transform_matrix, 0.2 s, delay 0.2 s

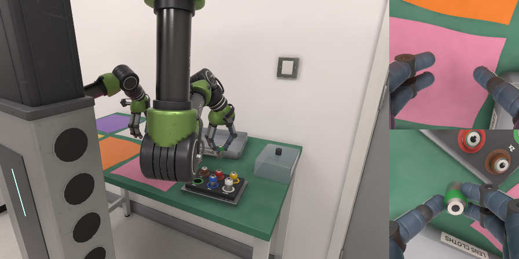R 368 -169 110, 1 -1 -100, -79 62 -1, 14, tips 0 -17 145, 12 15 147, -12 15 146. L 320 160 111, 0 0 -100, 98 17 0, 39, tips 0 29 145, 12 -28 146, -12 -28 146. Base. Camera -339 -539 469, 78 53 -35, 56 -83 0
right matrix: -0.616 -0.788 0.011 0.368 -0.788 0.616 -0.006 -0.169 -0.003 -0.012 -1.000 0.110; gripper: 0.014; thumb: 0.000 -0.017 0.145; index: 0.012 0.015 0.147; middle: -0.012 0.015 0.146
left matrix: -0.173 0.985 -0.003 0.320 0.985 0.173 -0.005 0.160 -0.004 -0.004 -1.000 0.111; gripper: 0.039; thumb: 0.000 0.029 0.145; index: 0.012 -0.028 0.146; middle: -0.012 -0.028 0.146
base: 0.000 0.000 0.000

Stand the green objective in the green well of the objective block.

right matrix: -0.600 -0.800 0.002 0.286 -0.800 0.600 0.003 -0.154 -0.004 0.001 -1.000 0.106; gripper: 0.000; thumb: 0.000 -0.005 0.141; index: 0.012 0.003 0.142; middle: -0.012 0.006 0.143
left matrix: -0.173 0.985 -0.003 0.320 0.985 0.173 -0.004 0.160 -0.004 -0.003 -1.000 0.111; gripper: 0.040
